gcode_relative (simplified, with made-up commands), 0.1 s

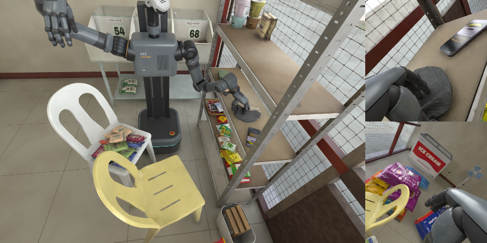R 449 -303 1245, 0 0 -100, 100 0 0, 96, tips 17 -13 122, 29 106 123, 6 107 125, -18 107 121. L 401 520 767, 3 4 -100, -51 -86 -5, 50, tips 17 -15 124, 27 -81 125, 6 -81 124, -15 -73 121. Camera 1162 8 1525, -67 13 -73, 13 99 6

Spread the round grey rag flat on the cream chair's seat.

T2 G91 G1 X0.6 Y-0.3 Z-0.7 A0.0 B0.0 C0.0 S41.3
T2 M100 (thumb) 0.0 -1.1 0.0
T2 M100 (index) -0.1 1.0 0.0
T2 M100 (middle) 0.0 1.0 0.0
T2 M100 (ring) 0.1 1.0 0.0
